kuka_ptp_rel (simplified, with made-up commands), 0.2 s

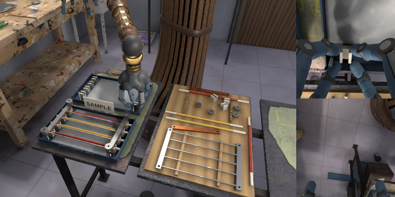R joints 84 65 -101 133 64 -100 -41, 462 -353 236, 0 0 -100, 0 100 0, 195, tips 0 -110 179, 109 0 179, 0 109 179, -109 0 179. L joints -37 62 109 95 -59 -76 14, 604 388 41, 0 0 -100, -16 -99 0, 31, tips 0 26 178, 26 0 178, 1 -24 178, -24 1 178. Torso joints 491. Camera 1049 1027 730, -48 -59 -65, -77 63 -1

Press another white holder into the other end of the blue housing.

L: PTP_REL {A1 -0.34, A2 0.81, A3 -0.85, A4 1.57, A5 -0.69, A6 -1.32, A7 -0.43}
L: GRIP(32.1)
L: SET_ring({ring_x -0.9, ring_y 0.0, ring_z -0.8})
